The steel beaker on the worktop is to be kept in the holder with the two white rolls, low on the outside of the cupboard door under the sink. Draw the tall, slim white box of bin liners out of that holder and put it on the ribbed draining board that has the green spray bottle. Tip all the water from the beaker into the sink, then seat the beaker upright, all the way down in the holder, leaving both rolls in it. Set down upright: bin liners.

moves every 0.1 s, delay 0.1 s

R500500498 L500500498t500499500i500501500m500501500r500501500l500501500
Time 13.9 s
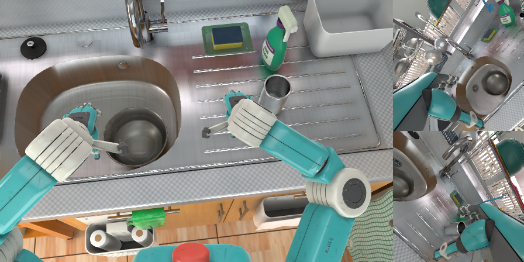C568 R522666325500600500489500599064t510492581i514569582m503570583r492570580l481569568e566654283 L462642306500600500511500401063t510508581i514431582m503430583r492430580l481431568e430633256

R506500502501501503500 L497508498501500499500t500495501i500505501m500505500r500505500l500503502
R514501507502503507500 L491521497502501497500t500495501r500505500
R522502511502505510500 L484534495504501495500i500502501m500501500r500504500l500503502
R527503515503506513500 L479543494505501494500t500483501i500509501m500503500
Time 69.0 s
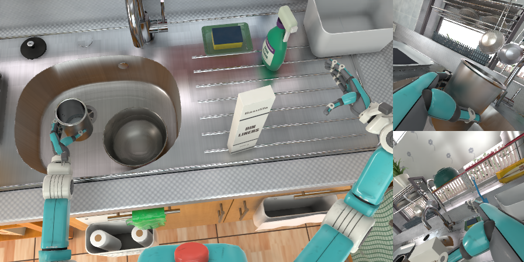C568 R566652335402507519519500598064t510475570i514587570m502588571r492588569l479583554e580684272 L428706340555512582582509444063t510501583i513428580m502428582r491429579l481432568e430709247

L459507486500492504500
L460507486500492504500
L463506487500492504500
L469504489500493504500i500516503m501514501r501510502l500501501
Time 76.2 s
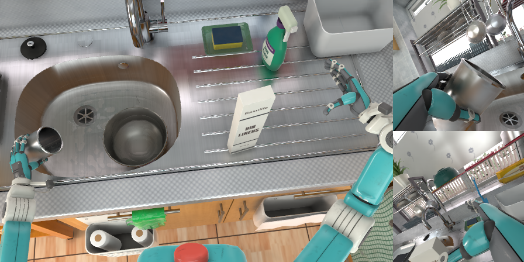C568 R566652335402507519519500598064t510475570i514587570m502588571r492588569l479583554e580684272 L405712324523562575549559436063t509501583i514428580m503428581r492429580l482430566e417695235

L504496488499503481500
L505496488498504482500
L505497486498505482500
L505498483499506482500
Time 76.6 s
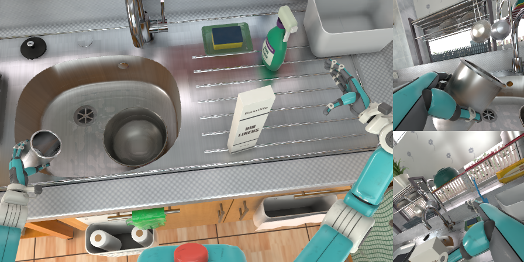C568 R566652335402507519519500598064t510475570i514587570m502588571r492588569l479583554e580684272 L407711320543555571560542432063t511501583i513428580m503428581r491429580l481430566e413687232

L506501480500507483500
L506503479500509483500
L507503478500510483500t499459494r502513502
L507503478500510484500
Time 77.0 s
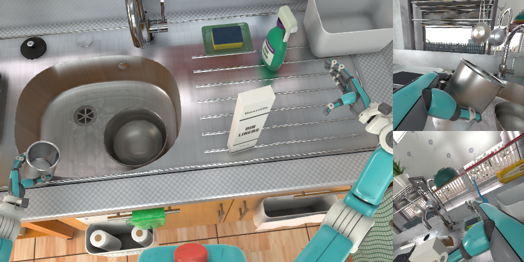C568 R566652334402507519519500598064t510475570i514587570m502588571r492588569l479583554e580684272 L409711312564542565560526424063t511501583i513428580m503428581r491429580l481430566e412681230

L507503478500510484500
L507503479500510483500
L507503479501510483500
L507503480501510484500t498460493m501514501r501515502
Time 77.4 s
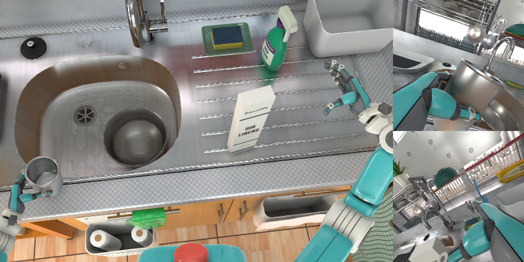C568 R566652334402507519519500598064t510475570i514587570m502588571r492588569l479583554e580684272 L412712303580524554553512416063t511501583i513427580m503428581r491429580l481430566e411679228

L506506482500508486500
L505510485500507489500
L504514490501504493500
L503515495501502496500
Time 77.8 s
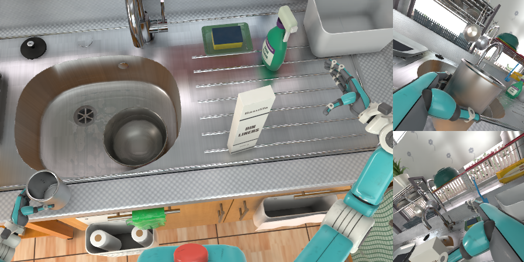C568 R566652334402507519519500598064t510475570i514587570m502588571r492588569l479583554e580684272 L414715296589508545545503411063t509501583i513427580m503428581r491429580l481430566e412682228

L502513497
L501509498
hold
hold
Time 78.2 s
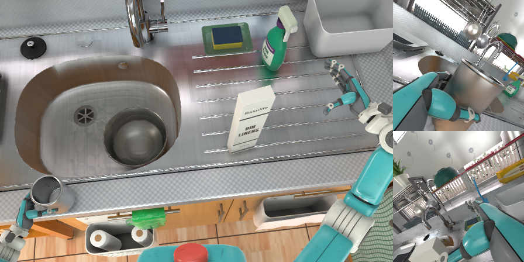C568 R566652335402507519519500598064t510475570i514587570m502588571r492588569l479583554e580684272 L415720296590505544544502410063t509501583i513427580m503427581r491428580l481430566e413687230

Lt501460494i500513503
hold
Lt500469498i500509502m500511501r501510502
Lt499490501i500503501m500504501r500504501
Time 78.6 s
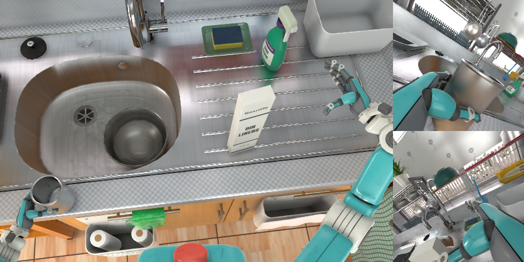C568 R566652334402507519519500598064t510475570i514587570m502588571r492588569l479583554e580684272 L415720296590506544544502410063t509501583i513427580m503428581r491429580l481430566e413687230

Lt500501500i500499500m500499500r500499499l500499499
Lt500503499i500497498m500497498r500497498l500497498
Lt500504499i500495497m500495497r500495497l500495496
L501500499t500514494i500487491m500487490r500485490l499490491
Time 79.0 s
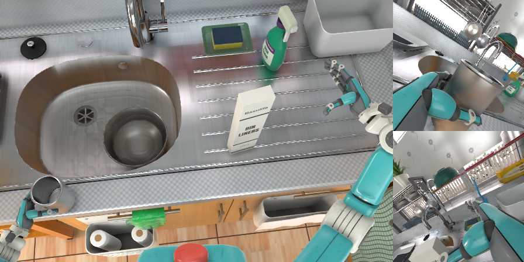C568 R566652334402507519519500598064t510475570i514587570m502588571r492588569l479583554e580684272 L415720296590506544544502410063t509504582i513425579m502425580r491426579l481428565e413687230

Lt499520488m500488491r501488491
Ll498493492
Lt501509492i501497498r501497497
hold
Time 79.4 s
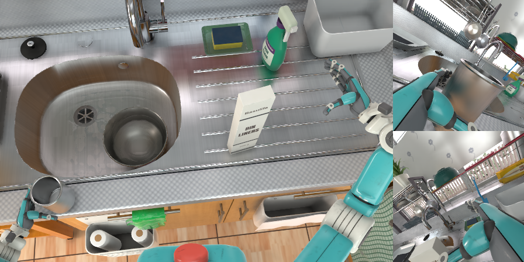C568 R566652334402507519519500598064t510475570i514587570m502588571r492588569l479583554e580684272 L415720296590506544544502410063t509522573i513413571m502413571r492414569l480418556e413687230

Ll500499499
hold
hold
hold
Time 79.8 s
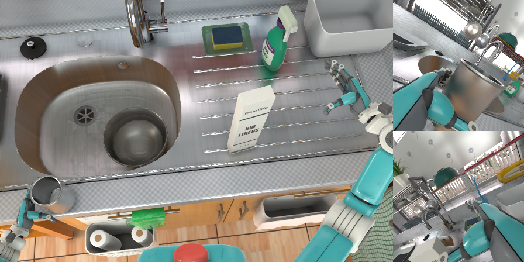C568 R566652334402507519519500598064t510475570i514587570m502588571r492588569l479583554e580684272 L415720296590506544544502410063t510524570i514412570m502412571r492412569l479417554e413687230

hold
hold
L499498498
L493495495
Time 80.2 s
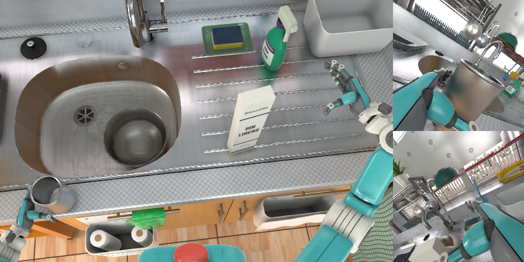C568 R566652334402507519519500598064t510475570i514587570m502588571r492588569l479583554e580684272 L415720296590506544544502410063t510524570i514412570m502412571r492412569l479417554e413687230

L485491491
L480488488500501501500
L479486488500502502500
L484487491500505505500
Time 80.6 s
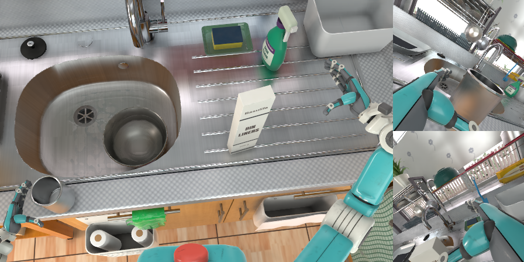C568 R566652334402507519519500598064t510475570i514587570m502588571r492588569l479583554e580684272 L408716292590507543543503410063t510524570i514412570m502412571r492412569l479417554e413686230

L491488494500508509500
L499488498500511512500
L504488500500512514500
L506488501500513514500
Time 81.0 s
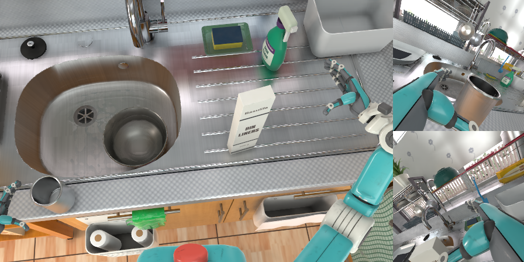C568 R566652335402507519519500598064t510475570i514587570m502588571r492588569l479583554e580684272 L405712291593519531531508405063t510524570i514412570m502412571r492412569l479417554e413685231

L506489501500513514500
L506489501500513515500
L506489501500513515500
L506489501500513515500
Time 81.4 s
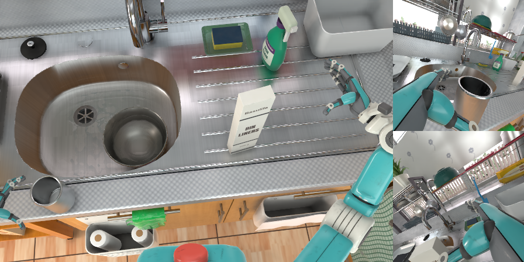C568 R566652335402507519519500598064t510475570i514587570m502588571r492588569l479583554e580684272 L407708291591539514510512401063t510524570i514412570m502412571r492412569l479417554e412683234

L506489501500513515500
L507489501500513514500
L507489501500513514500
L507489501500513515500
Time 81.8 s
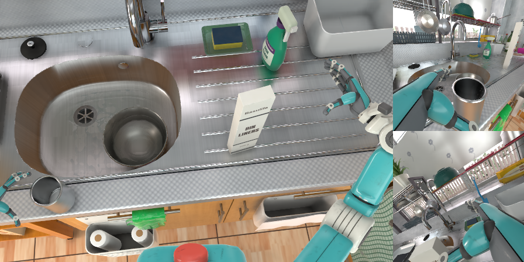C568 R566652334402507519519500598064t510475570i514587570m502588571r492588569l479583554e580684272 L408704292583556499491512401063t510524570i514412570m502412571r492412569l479417554e413680238

L507489500500513515500
L507489500500513514500
L507490500500513514500
L506491501500513514500
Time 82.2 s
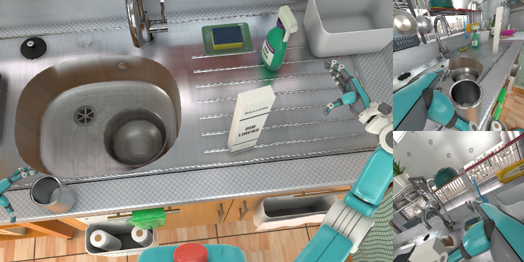C568 R566652334402507519519500598064t510475570i514587570m502588571r492588569l479583554e580684272 L411700292565574483468507406063t510524570i514412570m502412571r492412569l479417554e413677241

L505493501500513514500
L504495501500513514500
L504496500500513514500
L503497500500514514500
